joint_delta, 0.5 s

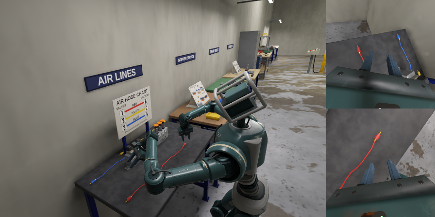R joints 94 39 -95 109 -96 101 111, 438 -193 988, 5 -28 -96, -68 -71 17, 38. L joints 82 46 -76 103 -137 104 109, 560 304 1054, 48 48 -74, 83 -52 20, 38. Torso joints 414. Base. Camera -98 906 1726, 52 -77 -36, -84 -54 -5

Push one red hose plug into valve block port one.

R471486470434446503665500 L448483506416533516565500
